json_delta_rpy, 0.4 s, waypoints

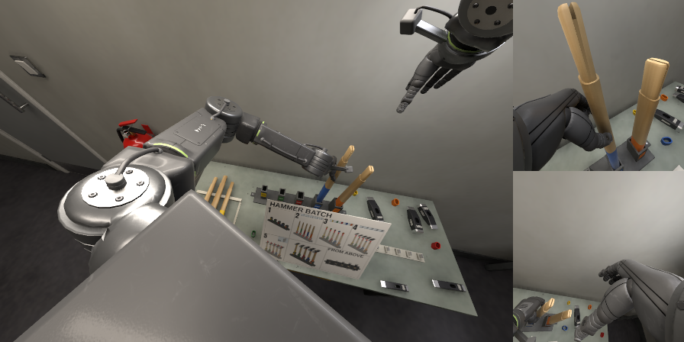R 569 6 627, 0 0 -100, 100 0 0, 81, tips 13 -10 103, 18 89 104, 3 90 105, -11 90 102, -24 88 86. L 575 40 289, 14 -46 -88, -94 -34 3, 17, tips 13 -19 104, 12 -59 105, 5 -38 53, -8 -36 47, -19 -35 43. Base. Head 39 55. Camera 112 46 834, 44 36 -82, 63 -78 0

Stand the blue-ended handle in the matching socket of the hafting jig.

{"right": {"position": {"x": -0.3, "y": -0.1, "z": 0.1}}, "left": {"position": {"x": -4.5, "y": -2.5, "z": -46.2}, "grip": 0.03, "thumb": {"thumb_x": 1.2, "thumb_y": -14.6, "thumb_z": -3.8}, "index": {"index_x": 2.0, "index_y": 14.7, "index_z": -3.8}, "middle": {"middle_x": 0.0, "middle_y": 0.0, "middle_z": -0.1}, "ring": {"ring_x": -0.1, "ring_y": 0.3, "ring_z": 0.1}, "little": {"little_x": 0.2, "little_y": -0.1, "little_z": 0.1}}}
